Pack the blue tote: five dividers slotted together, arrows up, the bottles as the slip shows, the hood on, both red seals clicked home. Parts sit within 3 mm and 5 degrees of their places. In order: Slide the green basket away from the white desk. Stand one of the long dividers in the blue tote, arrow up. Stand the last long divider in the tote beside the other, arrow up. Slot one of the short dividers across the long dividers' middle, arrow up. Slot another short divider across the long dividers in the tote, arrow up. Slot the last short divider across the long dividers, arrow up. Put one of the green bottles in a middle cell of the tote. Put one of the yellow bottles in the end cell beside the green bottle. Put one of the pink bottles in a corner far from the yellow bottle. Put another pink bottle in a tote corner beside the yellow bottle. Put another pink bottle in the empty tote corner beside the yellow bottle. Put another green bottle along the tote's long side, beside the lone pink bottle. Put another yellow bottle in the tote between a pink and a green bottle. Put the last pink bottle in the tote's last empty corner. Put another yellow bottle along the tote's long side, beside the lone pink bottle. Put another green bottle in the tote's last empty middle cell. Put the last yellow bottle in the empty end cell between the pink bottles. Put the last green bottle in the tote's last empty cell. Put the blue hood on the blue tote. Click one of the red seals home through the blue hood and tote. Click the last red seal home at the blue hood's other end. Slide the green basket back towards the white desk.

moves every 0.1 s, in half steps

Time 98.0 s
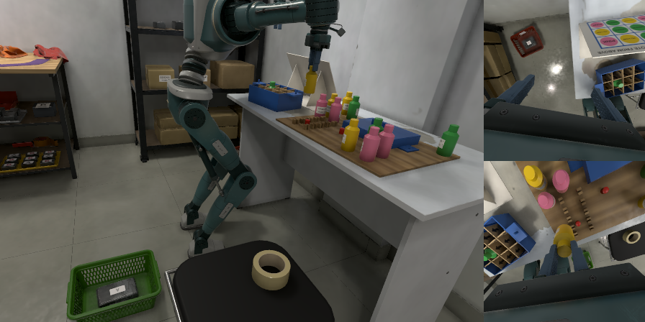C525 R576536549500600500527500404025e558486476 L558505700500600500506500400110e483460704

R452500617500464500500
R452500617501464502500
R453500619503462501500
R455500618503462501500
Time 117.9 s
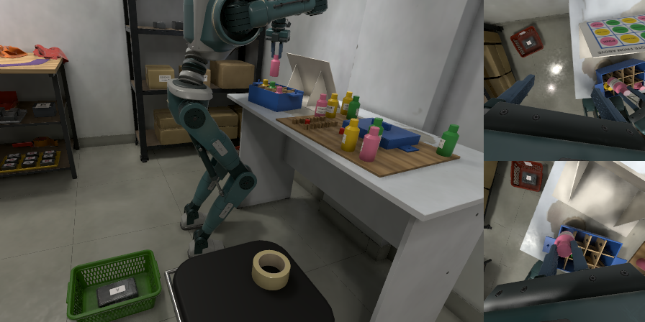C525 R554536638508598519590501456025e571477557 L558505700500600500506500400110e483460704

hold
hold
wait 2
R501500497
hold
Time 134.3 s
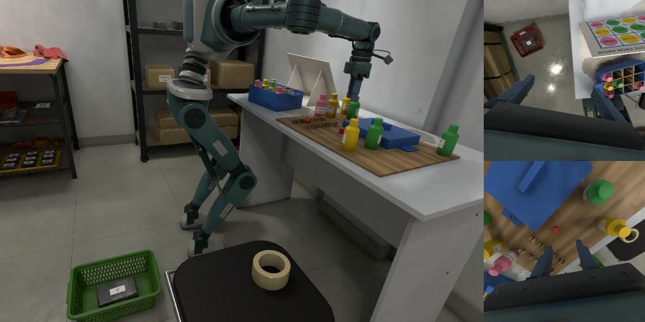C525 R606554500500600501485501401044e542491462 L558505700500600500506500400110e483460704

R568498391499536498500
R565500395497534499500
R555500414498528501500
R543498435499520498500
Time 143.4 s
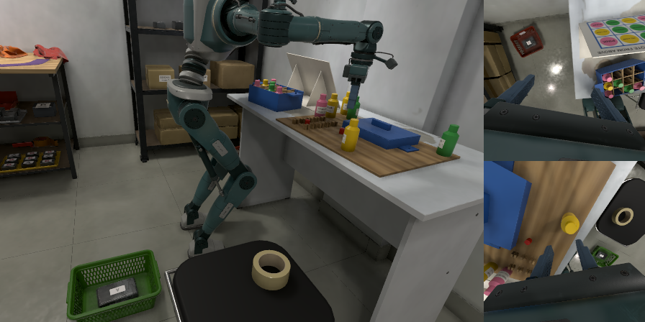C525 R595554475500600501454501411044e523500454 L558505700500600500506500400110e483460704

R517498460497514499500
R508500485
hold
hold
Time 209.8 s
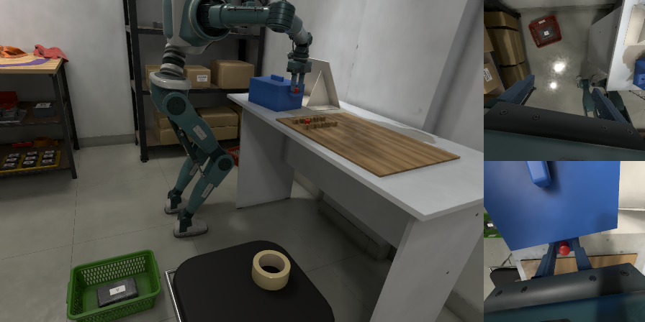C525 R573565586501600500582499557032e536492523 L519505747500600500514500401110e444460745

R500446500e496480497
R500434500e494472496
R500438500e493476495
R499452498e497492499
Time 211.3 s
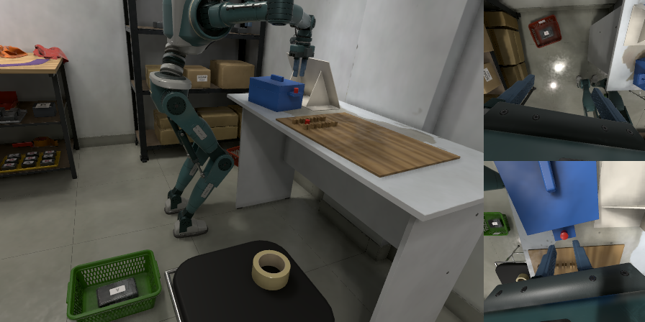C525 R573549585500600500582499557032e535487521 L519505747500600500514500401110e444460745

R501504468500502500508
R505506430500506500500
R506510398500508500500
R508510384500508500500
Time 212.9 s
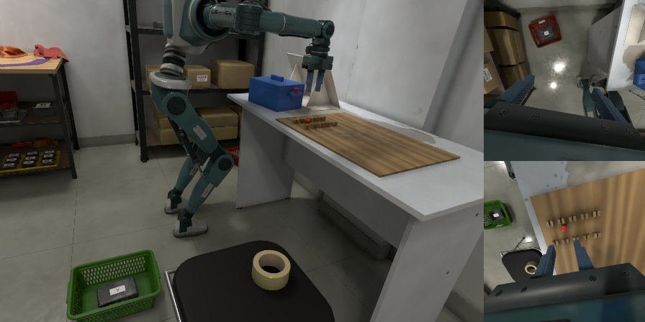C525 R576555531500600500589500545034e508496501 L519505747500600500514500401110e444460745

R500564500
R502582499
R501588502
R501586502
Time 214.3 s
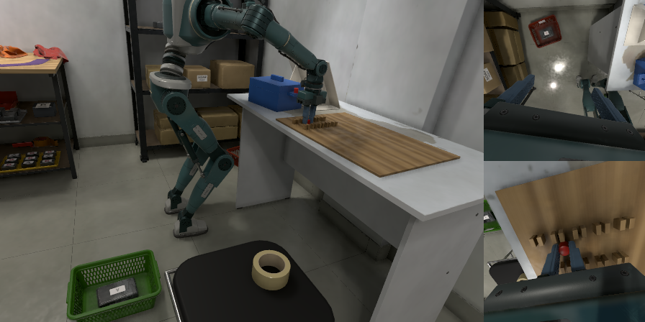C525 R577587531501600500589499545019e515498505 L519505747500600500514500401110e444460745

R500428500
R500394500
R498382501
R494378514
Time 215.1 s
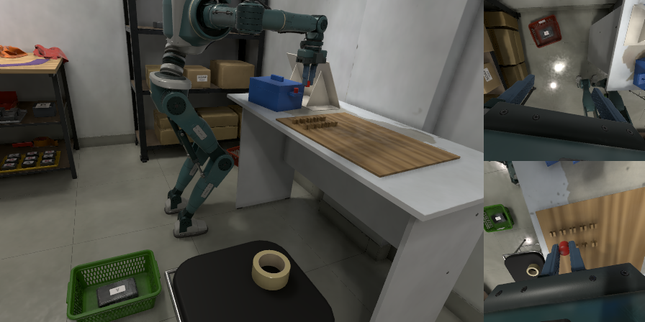C525 R572550544501600500589500546019e510495502 L519505747500600500514500401110e444460745

R454494620
R455500622501496502500
R455502622502494499500e557486536 Le500500500
R455502622
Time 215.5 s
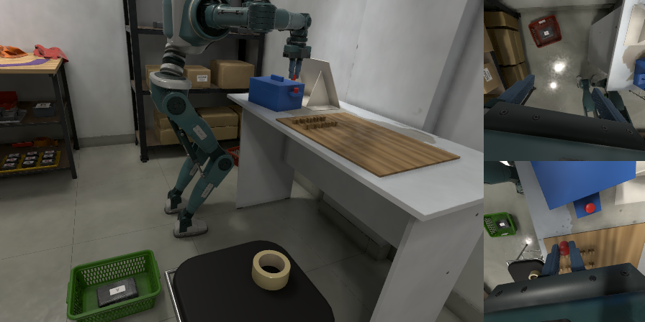C525 R564549566500600499587500549019e520494508 L519505747500600500514500401110e444460745

R454500620501496502500
R454500620501496502500
R454500620503494501500e574484579
R454500620e573482593
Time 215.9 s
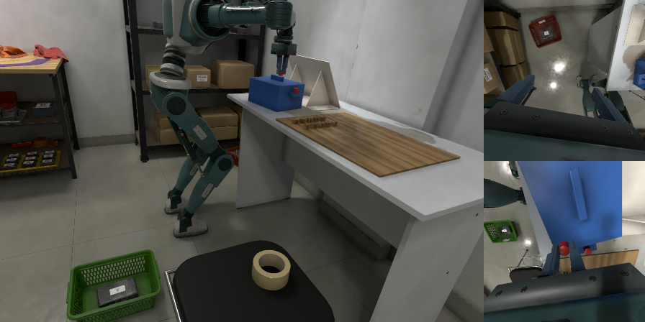C525 R553549595500600499585500552019e536490522 L519505747500600500514500401110e444460745

R454500620501496502500
R456502619501496502500
R456500619501494502500
R455500618
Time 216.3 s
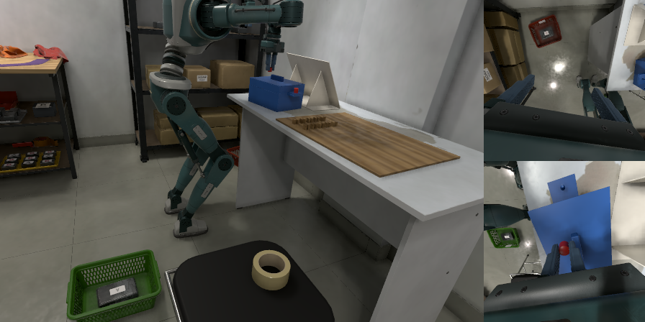C525 R543549620500600499584501555019e549488546 L519505747500600500514500401110e444460745

R456500612502496499500e530490620
R464502593502496499500
R473500570
R486500539
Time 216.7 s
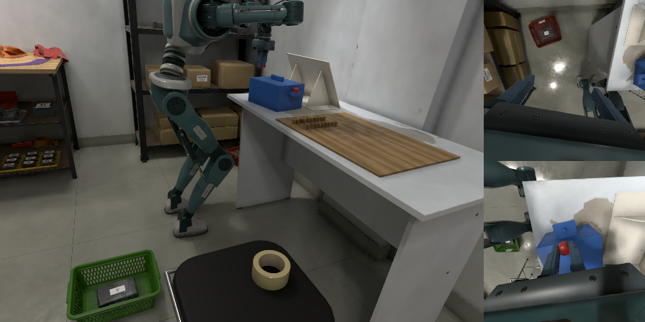C525 R535549640500600499582500557019e553487568 L519505747500600500514500401110e444460745

hold
hold
hold
hold
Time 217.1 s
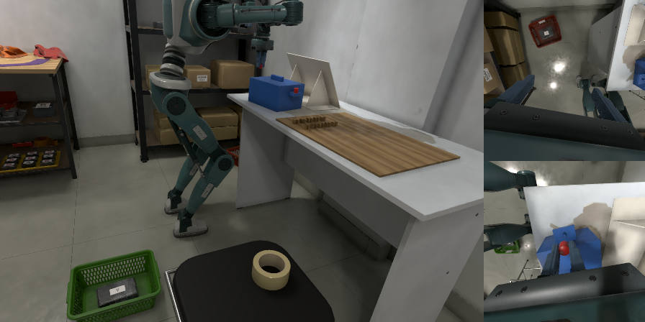C525 R535549641500600500582500557019e553487570 L519505747500600500514500401110e444460745

hold
R500528500
R500554500
R500564500
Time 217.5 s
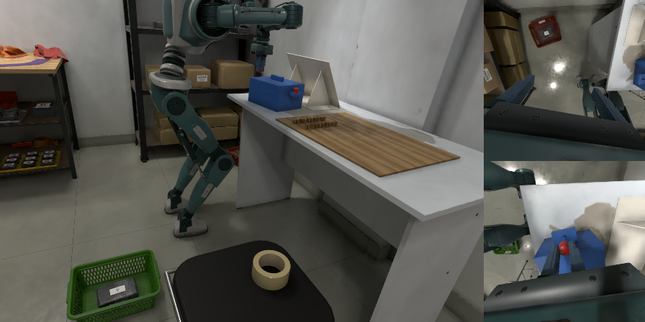C525 R535557641500600499582500557019e553490570 L519505747500600500514500401110e444460745

R502554499
R499542498
R500530500
R500524500
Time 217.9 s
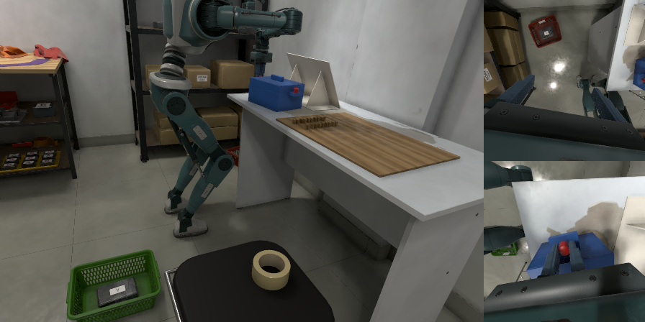C525 R535565641500600499582500557019e554495571 L519505747500600500514500401110e444460745

R500522500
R500522500
R500524500
R500526500
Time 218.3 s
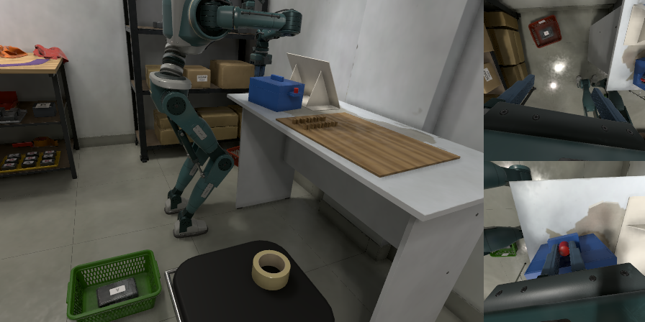C525 R535567641501600500582499557019e554496571 L519505747501600500514500401110e444460745

hold
R502512499
R502502499
R502496499
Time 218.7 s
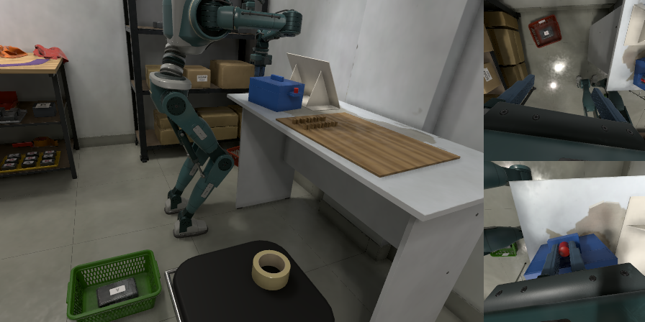C525 R535567641500600500582500557019e554497571 L519505747500600500514500401110e444460745

R502494499
R502492499
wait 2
R502494499499500498513
hold
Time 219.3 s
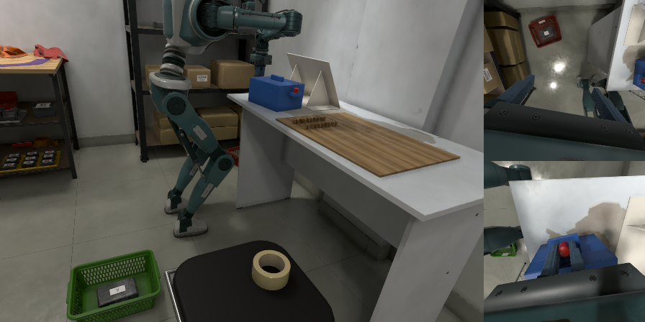C525 R535567641501600500582499557024e554497571 L519505747500600500514500401110e444460745

R502474499
R499450498
R493424490e497452490
R483410480
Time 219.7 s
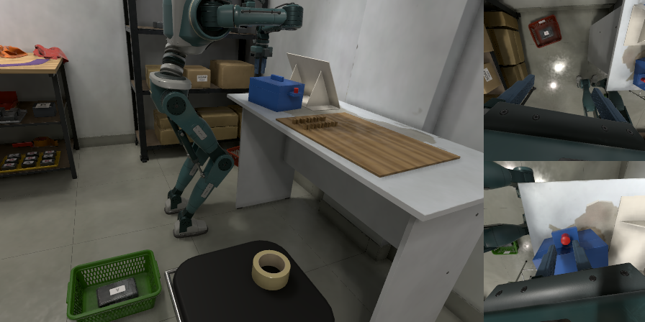C525 R534555640501600500582499557032e554491570 L519505747500600500514500401110e444460745

R467414463
R454428445498500501528
R445438432
R442444431
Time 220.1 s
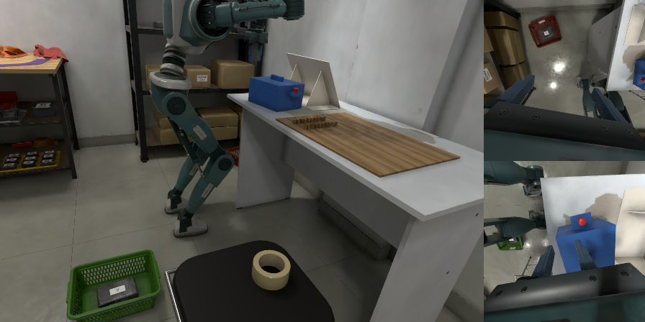C525 R524540628501600500582499557045e552482561 L519505747500600500514500401110e444460745

R449456441
R460466453
R477482473
hold
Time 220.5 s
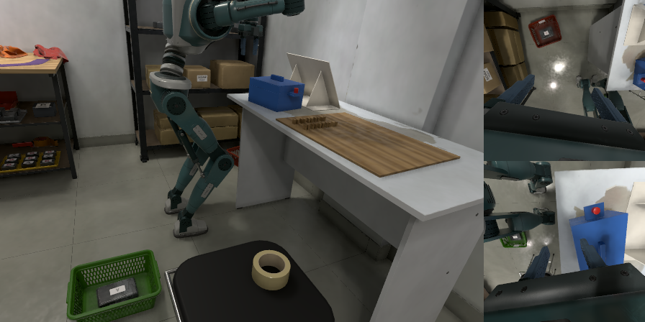C525 R517534620501600500582499557060e549478553 L519505747500600500514500401110e444460745

hold
hold
L473500487
L444500475
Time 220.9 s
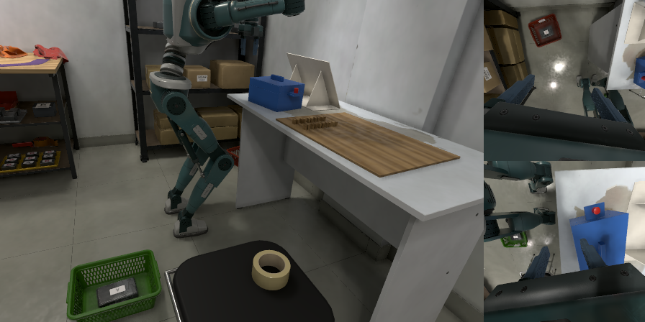C525 R518534620500600499582500557060e550478553 L516505745500600500514500401110e442460746

L417502466
L405502459
L398502455
L404502457
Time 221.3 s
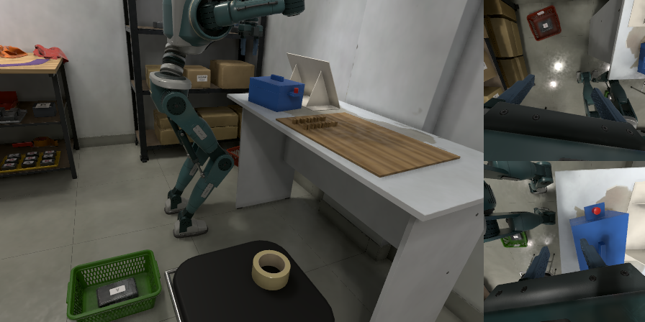C525 R517534620500600499582500557060e550478553 L496505737501600500514500401110e426467750

L419502465
L440500475
L468500485
hold
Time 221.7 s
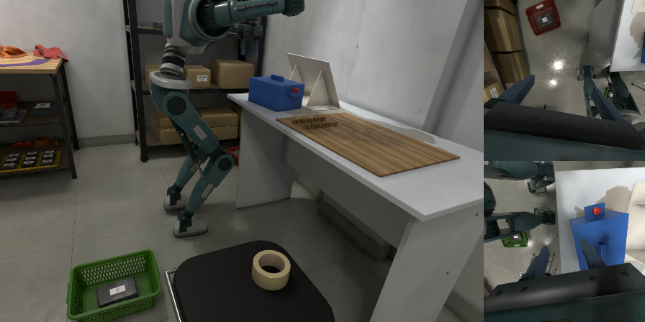C525 R517534620500600499582500557060e550478553 L486505732501600500514500401110e417474751

hold
L500500500
hold
B495499493
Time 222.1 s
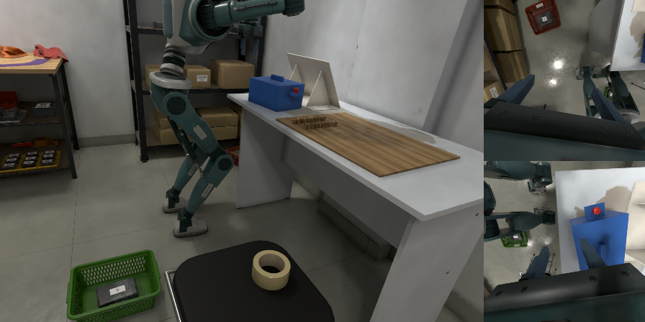C525 R517534620501600499582500557060e550478553 L486505732501600500514500401110e417474751

B486499481
B476499467
R496498497 B467499454
B459499443
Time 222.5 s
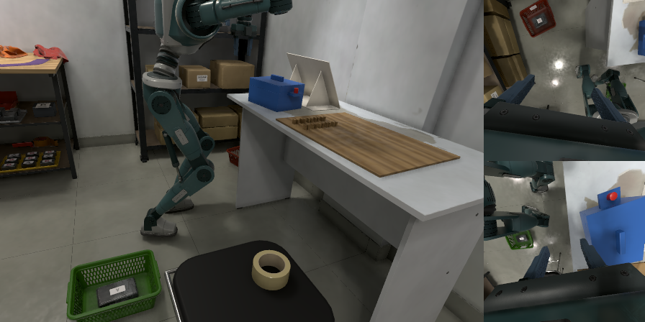C525 R509534610500600499587500549060e536478541 L488505724500600500505500400110e420474749

B453500434
B448500428
L498500501 B445500423
B444500422
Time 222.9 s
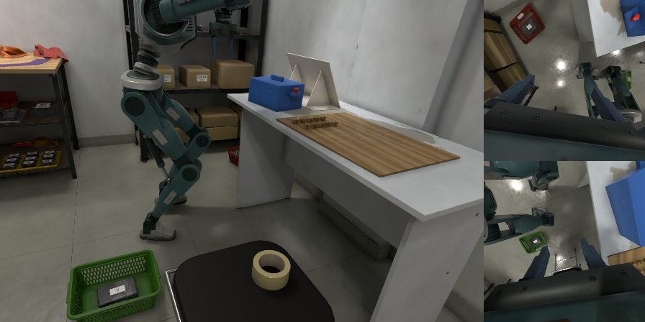C525 R482534586500600499596500528060e498478516 L488505703500600500482500402110e427474743

B446501423
B449501427
B453500434
B459499443
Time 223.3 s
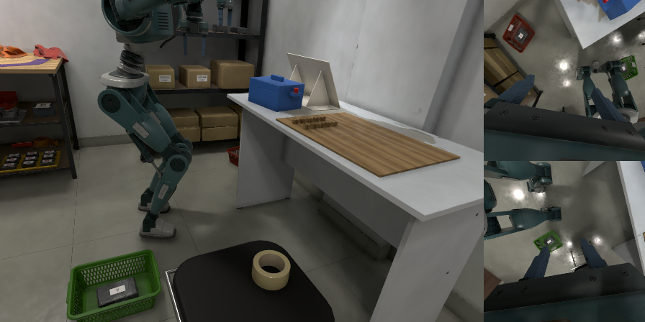C525 R455534572500600499600500508060e454478499 L484505684500600500462500407110e433474736

B467499453
B476500465
B486500479
B494499492
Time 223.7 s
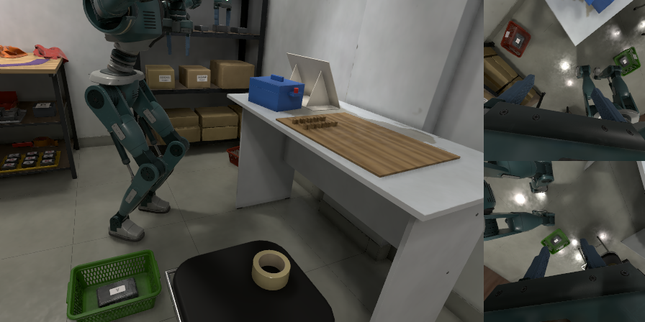C525 R443534567500600499600500499060e430478494 L481505677501600500454500411110e436474732

B495494499
B489486501
B482478501
B477472500
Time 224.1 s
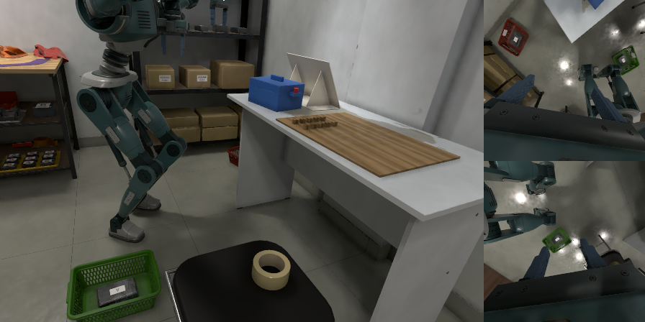C525 R436534562500600499600500499060e425478490 L475505672500600500454500411110e431474728

B474469500
B473468500
B475471500
B480476500
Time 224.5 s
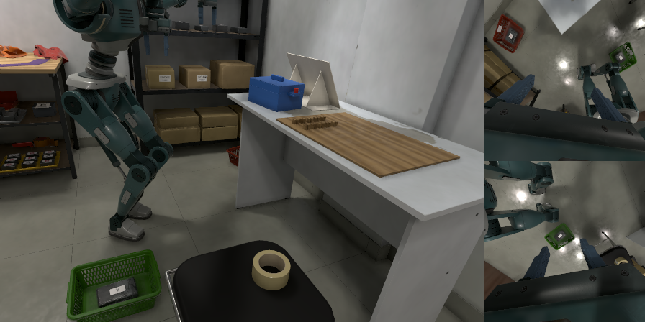C525 R423534552500600499600500499060e412478480 L462505661501600500454500411110e418474717

B487484500
B494493500
hold
hold
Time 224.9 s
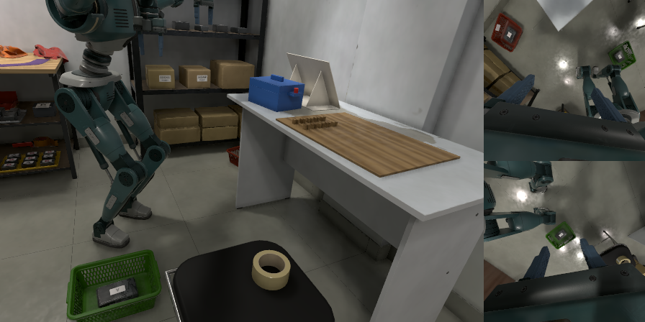C525 R420534550500600499600500499060e407478476 L459505659501600500454500411110e413474714

hold
hold
hold
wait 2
R501500502
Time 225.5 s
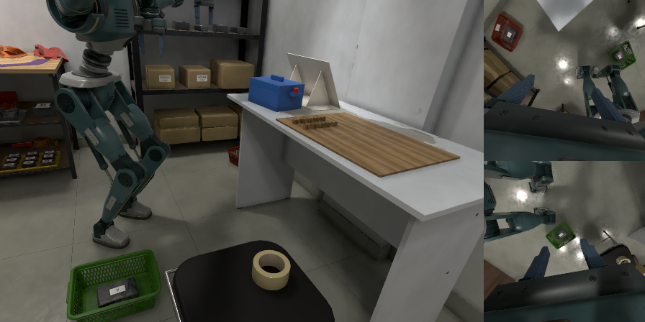C525 R420534550500600499600500499060e408478476 L459505659500600500454500411110e413474714

R503502505503502501500
R507504510507506501500
R509504513509508500500e503520496
R513506516512510501500e504532495
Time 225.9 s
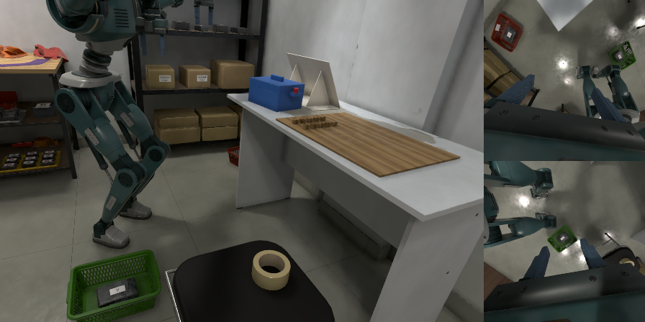C525 R421534552500600504600501495060e408480476 L459505659500600500454500411110e413474714

R515508521514512502500e504534495
R519508524517514503500e504540494
R522510525519518502500e502546495
R527512527521520502500e499548494
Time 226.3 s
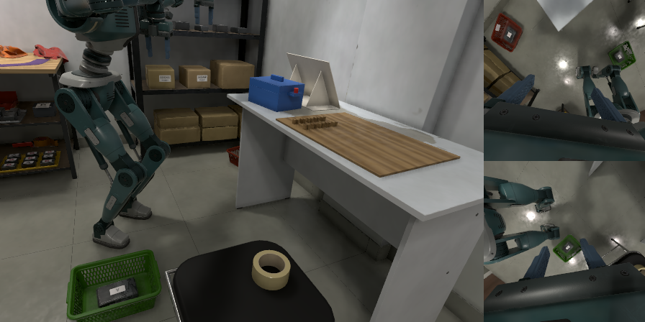C525 R426537557499599517599504483060e409489475 L459505659500600500454500411110e413474714

R528512528524524503500e498552496
R532512526525528505500e494556496
R535516525526530507500e491564496
R540518522526532507500e487570497
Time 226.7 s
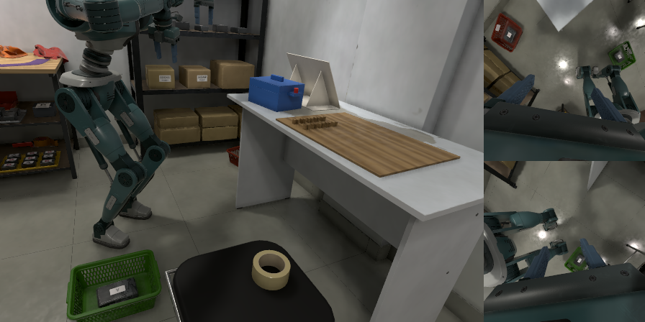C525 R433540562500594534593512466060e408500474 L459506659501600500454500411110e413474714

R543522518527536509500e483572497
R545522513528540510500e477570498
R546530506527542513500e473572500
R548534498525544514500e466572499
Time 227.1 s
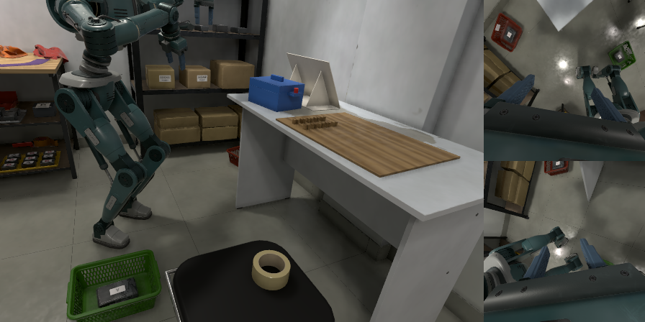C525 R442545565505586551578529444060e404515474 L459505659500600500454500411110e413474714

R549542491525548514500e458572501
R548550480523550515500e452572502
R545560470521552519500e447568502
R541568461520552521500e442564505
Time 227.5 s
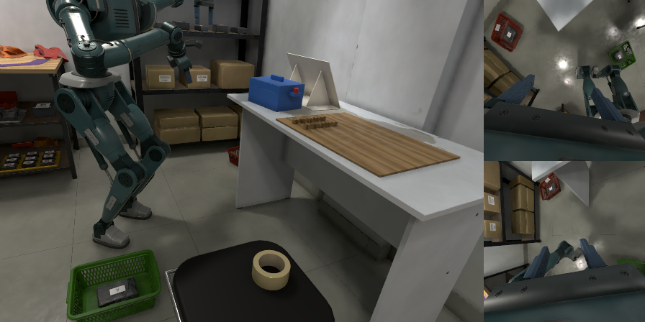C525 R452556560515578561549547427060e394530475 L459505659500600500454500411110e413474714

R534576453517554520500e436560506
R526586442514554522500e431554506
R517592433512554523500e429548507
R505598427509554522500e426542509
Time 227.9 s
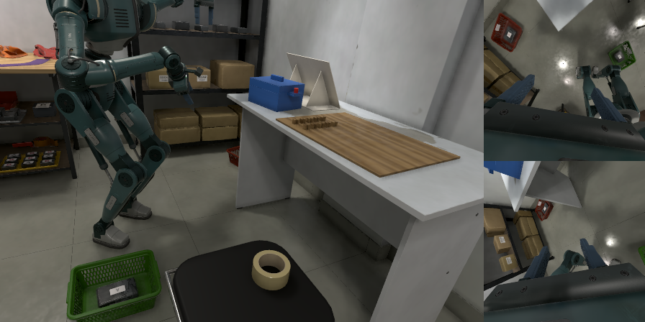C525 R457575547526575560510560421060e380542476 L459505659500600500454500411110e413474714

R494604422505554522500e424536510
R480608418503552523500e424530510
R469608413501550524500e424522510
R454608411498548523500e424516510
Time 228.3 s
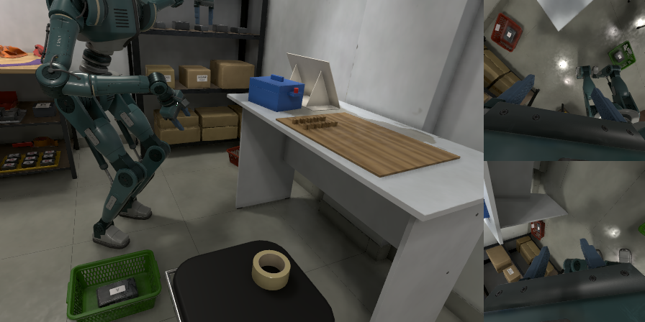C525 R452597530534579551470560426060e364548478 L459505659500600500454500411110e413474714

R444604409496546522500e426510509
R434600410494542523500e429506510
R426592412493540522500e432500508
R419586416490538521500e437496508
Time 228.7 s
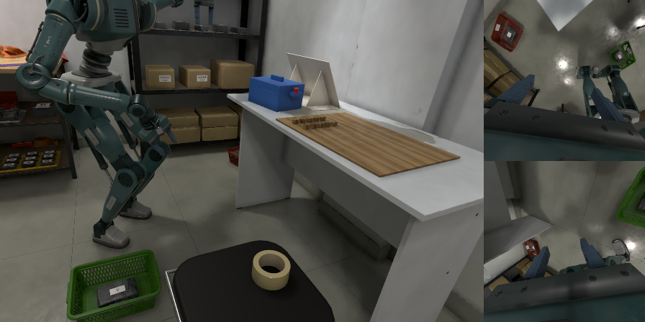C525 R438617511534587536440550437060e349549479 L459505659500600500454500411110e413474714

R415576418489534519500e441492508
R415568422489530519500e446490508
R413560428489528517500e451488505
R417550435490526516500e455486505
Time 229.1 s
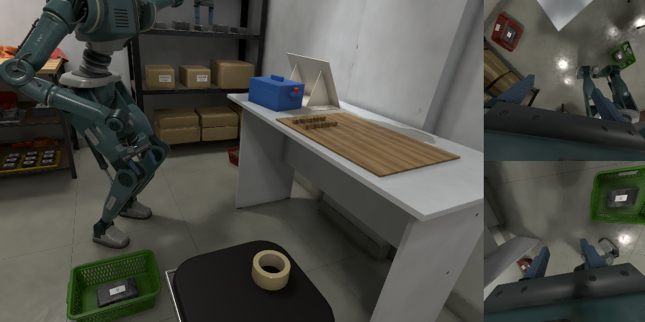C525 R420631495529593523422537449060e337547481 L459505659500600500454500411110e413474714

R420542440489522514500e460486505
R428536447490518512500e466488504
R434528455492516511500e471488504
R444522461492512511500
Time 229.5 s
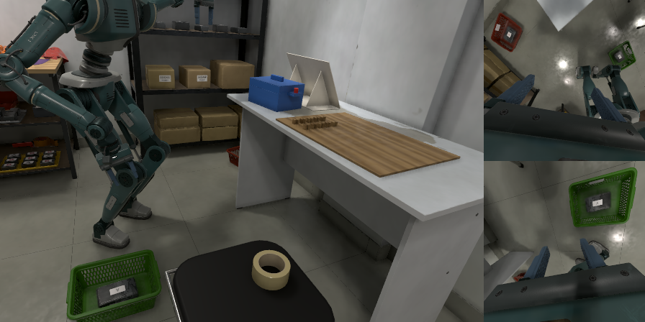C525 R405638484524596513413527458060e330544481 L459505659500600500454500411110e413474714

R455516469493510508500
R466512477496508505500
R476508483497506504500
R486504491
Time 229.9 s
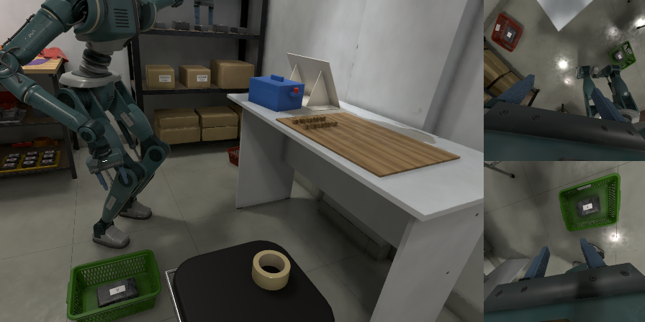C525 R399640480521597510410523462060e326543481 L459505659500600500454500411110e413474714

R495502496498500501500
R500500500
hold
hold
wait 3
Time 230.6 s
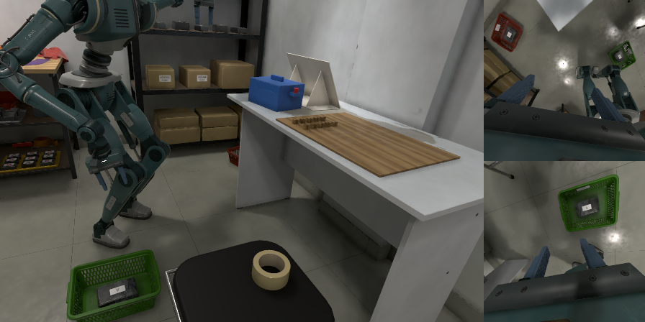C525 R399640480521597509411523461060e326542481 L459505659500600500454500411110e413474714

R501500502
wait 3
R500502500 L500502500
R500508500e499510503 L500508500e500508500
R500516500e498518501 L500516500e500516500
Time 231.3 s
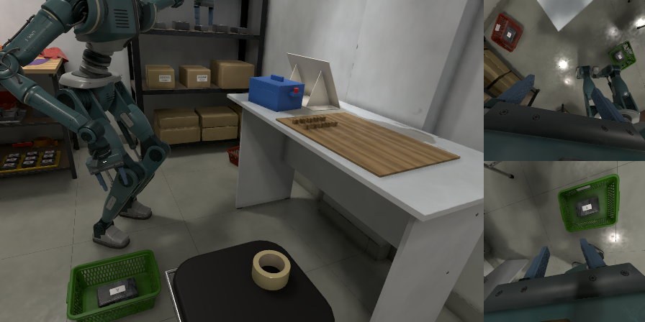C525 R399641480521597509411523461060e326543482 L459507659501600500454500411110e413475714

R500524500e498526501 L500524500e500526500
R500530500e499530498 L500530500e500532500
R500536500e500538500 L500538500e500538500
R500544500e500542500 L500544500e500542500
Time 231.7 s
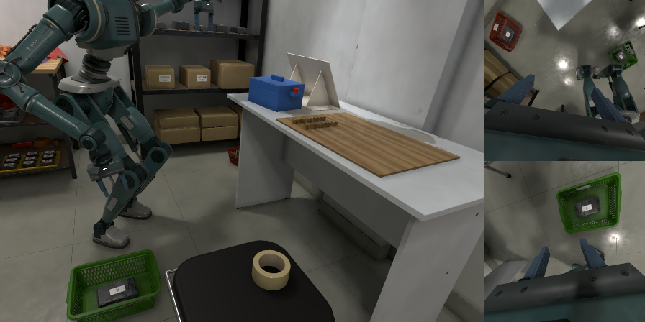C525 R399648480521597509411523461060e326550482 L459514659500600500454500411110e413481714

R500550500e502548504 L500550500e500546500
R500554500e505550504 L500554500e499548503
R500548500e502546504 L500548500e500546500
R500542500e500542500 L500542500e500542500
